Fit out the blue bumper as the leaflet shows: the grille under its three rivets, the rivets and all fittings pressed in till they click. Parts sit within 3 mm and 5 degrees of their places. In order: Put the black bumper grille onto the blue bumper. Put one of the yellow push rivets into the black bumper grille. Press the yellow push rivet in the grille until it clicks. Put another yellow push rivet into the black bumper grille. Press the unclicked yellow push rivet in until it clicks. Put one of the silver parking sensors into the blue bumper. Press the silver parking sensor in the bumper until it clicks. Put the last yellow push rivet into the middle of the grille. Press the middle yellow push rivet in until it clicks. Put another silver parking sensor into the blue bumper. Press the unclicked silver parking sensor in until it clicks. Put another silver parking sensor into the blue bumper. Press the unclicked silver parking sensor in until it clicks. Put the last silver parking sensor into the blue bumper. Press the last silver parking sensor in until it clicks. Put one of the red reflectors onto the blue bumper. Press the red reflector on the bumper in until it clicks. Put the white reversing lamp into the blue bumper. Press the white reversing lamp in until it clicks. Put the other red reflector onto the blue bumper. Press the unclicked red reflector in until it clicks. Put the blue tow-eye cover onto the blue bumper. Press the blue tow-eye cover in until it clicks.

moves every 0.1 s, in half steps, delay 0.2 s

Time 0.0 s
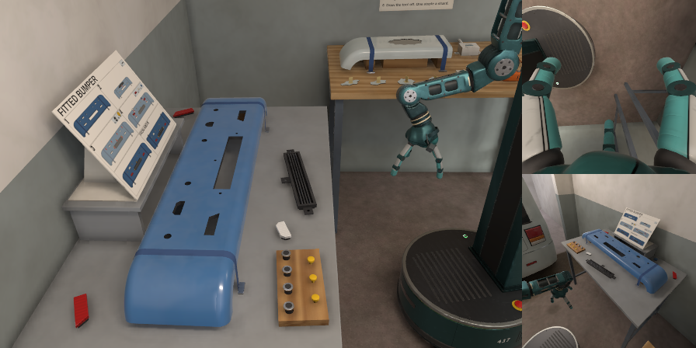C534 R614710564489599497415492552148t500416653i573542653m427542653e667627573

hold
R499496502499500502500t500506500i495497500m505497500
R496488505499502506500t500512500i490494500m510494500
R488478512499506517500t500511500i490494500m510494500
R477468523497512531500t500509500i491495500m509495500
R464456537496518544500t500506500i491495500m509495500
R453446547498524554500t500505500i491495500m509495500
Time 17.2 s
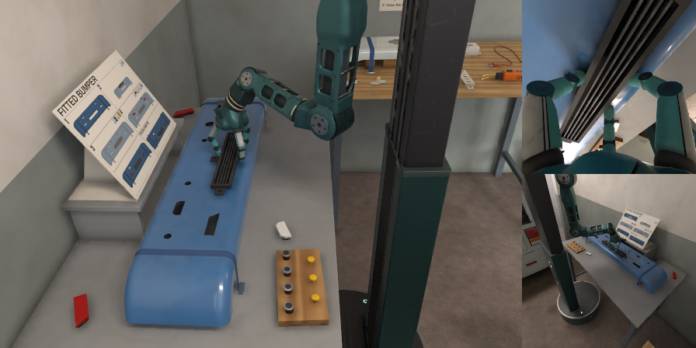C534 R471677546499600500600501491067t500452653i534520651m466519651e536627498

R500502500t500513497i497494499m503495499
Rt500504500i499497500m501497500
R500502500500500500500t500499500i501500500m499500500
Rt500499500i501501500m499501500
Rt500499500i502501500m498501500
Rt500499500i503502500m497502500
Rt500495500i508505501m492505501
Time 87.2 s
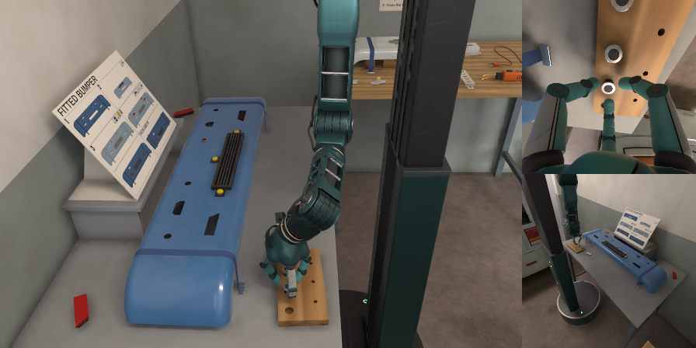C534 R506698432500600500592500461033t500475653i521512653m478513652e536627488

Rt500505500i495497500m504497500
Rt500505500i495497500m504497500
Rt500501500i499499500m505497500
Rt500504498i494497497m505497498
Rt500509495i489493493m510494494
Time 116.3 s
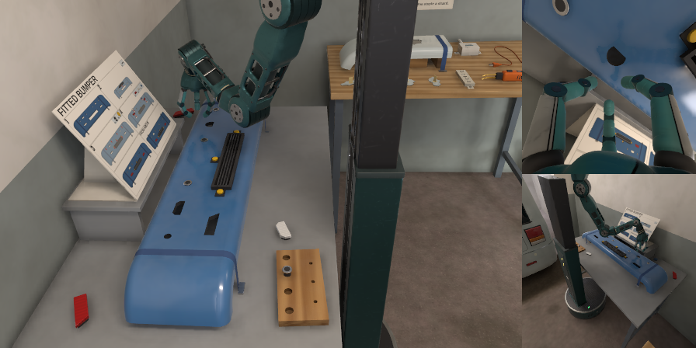C534 R438666592493600506510507401042t500471653i526515653m475514653e486633526

R494504369495482496500
R498502370495478496500
R502502370496476498500
R507500370496474498500
R510500371498472499500
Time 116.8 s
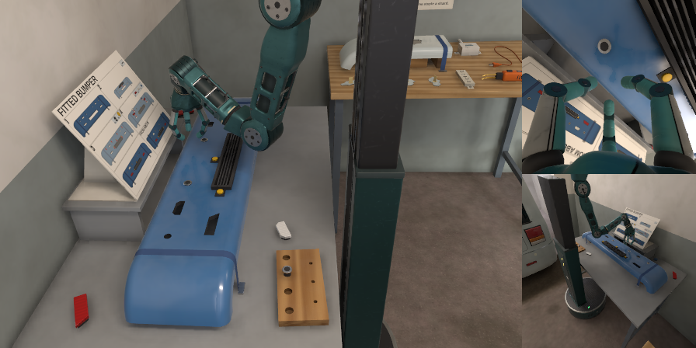C534 R437666556496600504527505404042t500471653i526515653m475514653e495640508

R516500369498470499500
R521500372496468498500
R525500373496466500500
R531500374496464500500
R537500374496462498500
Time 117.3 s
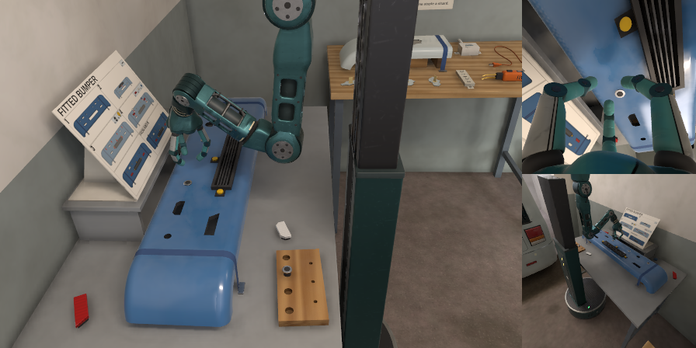C534 R441666521495600503551505414042t500471653i526515653m475514653e509642498

R543500377498460499500
R549502382496460498500
R556504387496458498500
R563506396497456497500
R568506403497456497500
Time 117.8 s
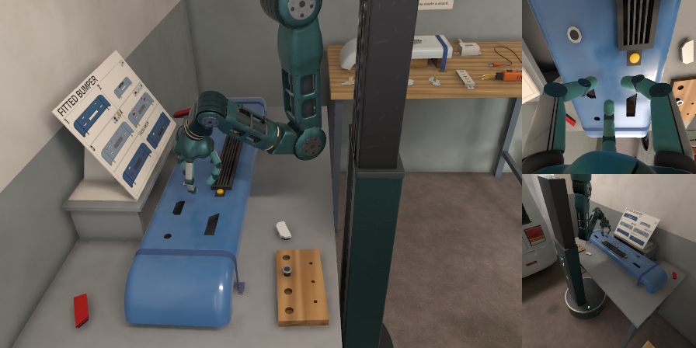C534 R452665488495600500578504438042t500471653i526515653m475514653e520642502

R574508410497456497500
R579512419497456497500
R587516427500456496500
R591520433500456496500
R593530438500456496500
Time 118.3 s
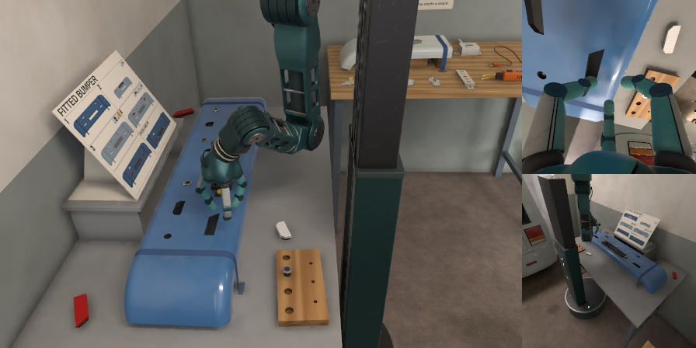C534 R472667463497600498596503474042t500471653i526515653m475514653e520641510

R596542444500456496500
R592554455500460496500
R576566466502466496500
R553568478502476496500
R532564488499488497500
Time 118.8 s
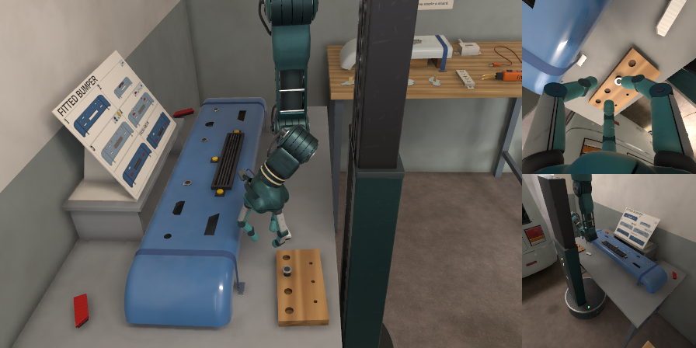C534 R497677448499600499599501514042t500471653i526515653m475514653e512641513

R515552496499494497500
R504534500
R500518500
hold
hold
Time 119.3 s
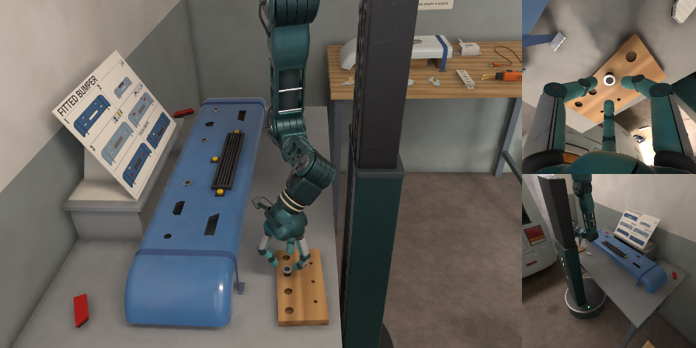C534 R505691445500600500597500526042t500471653i526515653m475514653e510641514

hold
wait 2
R500518500t500506500i495497500m505497500
R502536501
R501534503t500506500i495497500
R499522502t500506500i495497500m505497500
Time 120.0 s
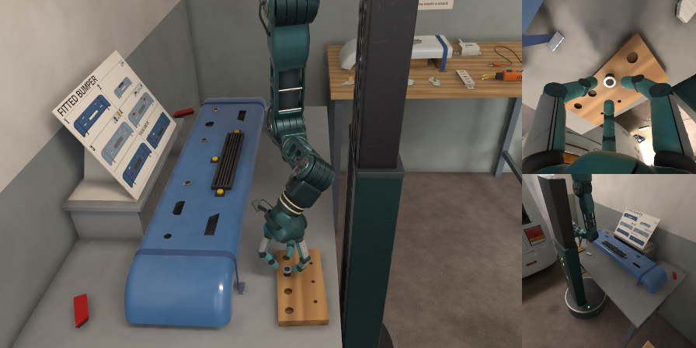C534 R505694445500600500597500526039t500472653i525514653m476514653e510641515

R500512500t500506500i495497500m505497500
Rt500506500i495497500m505497500
Rt500506500i495497500m505497500
Rt500500499i499499499m502499499
Rt500505497i493496496m506497497
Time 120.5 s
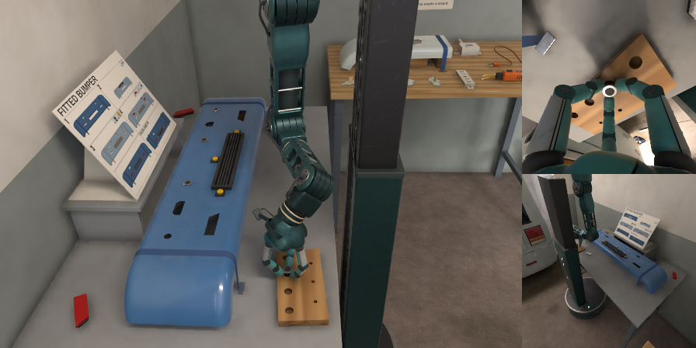C534 R505699446500600500597500526022t500482653i518510653m483510653e510641515

Rt500509495i488493493m511494494
hold
Rt500508497i489494495
R500498500
R500488500
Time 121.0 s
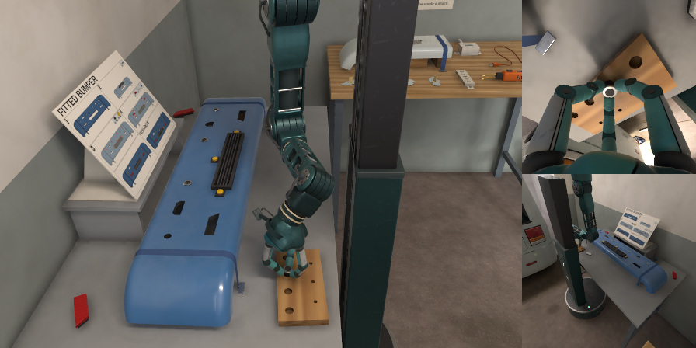C534 R506699446500600500597500526019t500484652i516509652m484509652e510641515

R497472501499500502500
R488450501489502504500
R477432503478502506500
R455418504464502513500
R430412505456504520500t500509496i487493494m512493493
